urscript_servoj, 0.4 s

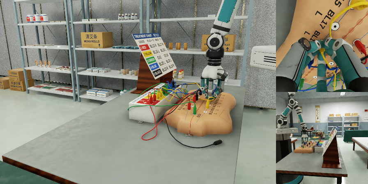R joints -45 31 133 0 16 19, 322 258 87, 0 0 -100, 90 43 0, 6, tips 0 -9 146, 10 -3 146, 7 9 146, -8 9 146, -10 -4 146. Torso joints 767. Base. Camera -521 894 395, 92 -30 -27, -31 -95 -1
servoj([-0.7783, 0.5401, 2.3179, -0.0057, 0.2800, 0.3375])
rq_move(245)
set_thumb([0.000, -0.009, 0.146])
set_index([0.010, -0.003, 0.146])
set_middle([0.007, 0.009, 0.146])
set_ring([-0.008, 0.009, 0.146])
set_little([-0.010, -0.004, 0.146])
set_torso([0.767])
set_base([0.000, 0.000, 0.0000])

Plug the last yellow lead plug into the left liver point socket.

servoj([-0.7786, 0.5507, 2.3148, -0.0044, 0.2738, 0.3363])
rq_move(206)
set_thumb([0.000, 0.017, 0.125])
set_index([-0.025, 0.008, 0.115])
set_middle([-0.015, -0.021, 0.114])
set_ring([0.015, -0.021, 0.114])
set_little([0.027, 0.009, 0.112])
set_base([0.000, 0.000, -0.0002])
